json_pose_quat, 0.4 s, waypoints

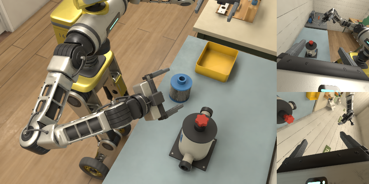R 424 -239 418, 46 86 -22, -59 48 65, 110. L 463 103 475, -10 -94 -33, -99 13 -7, 110. Base. Camera 539 -800 1114, -23 57 -78, 93 38 0
{"right": {"position": [0.424, -0.239, 0.418], "rotation": [0.386, -0.137, 0.770, 0.490], "gripper": 0.110}, "left": {"position": [0.463, 0.103, 0.475], "rotation": [0.416, 0.522, -0.628, 0.401], "gripper": 0.110}, "base": [0.000, 0.000, 0.000]}

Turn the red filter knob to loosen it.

{"right": {"position": [0.484, -0.212, 0.365], "rotation": [0.274, 0.071, 0.792, 0.541]}}
